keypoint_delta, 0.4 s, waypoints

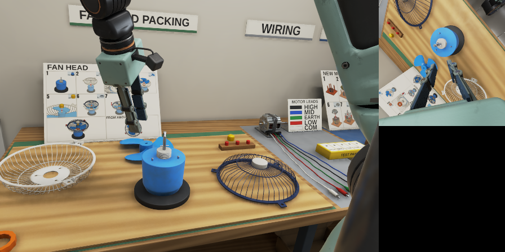R -108 227 615, 14 93 35, -19 37 -91, 34. Base. Camera 447, 3 36 93, 100 -7 0

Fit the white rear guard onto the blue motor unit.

R475568542446522465401491477 B500500500
